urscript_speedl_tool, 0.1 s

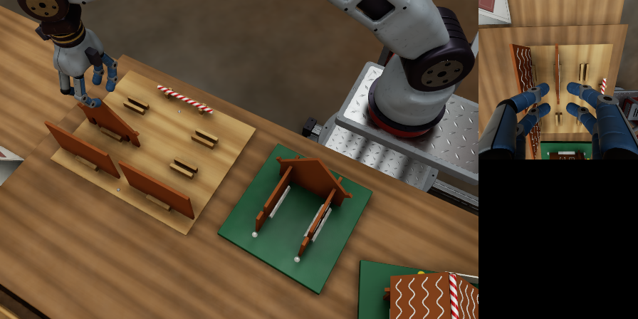R -306 710 570, 1 100 -1, 50 0 87, 26, tips 19 -21 146, 18 21 147, -18 21 146, -18 -21 147. Base. Camera 878, -1 87 49, 100 1 0

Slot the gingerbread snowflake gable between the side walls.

speedl(in_tool([0.005, -0.001, 0.020, 0.00, 0.00, 0.00]), a=5)
rq_move(202)
set_thumb([0.000, 0.000, 0.000])
set_index([0.000, 0.000, 0.000])
set_middle([0.000, 0.000, 0.000])
set_ring([0.000, 0.000, 0.000])
set_base([0.000, 0.000, 0.00])
